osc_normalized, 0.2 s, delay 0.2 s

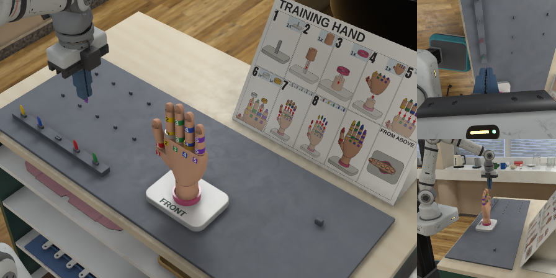R 416 273 1084, -1 0 -100, 98 22 -1, 2. Camera -10 -684 1906, 44 58 -68, 79 -61 0

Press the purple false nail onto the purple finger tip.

[0.092, -0.249, 0.147, 0.000, 0.000, 0.000, 1.00]
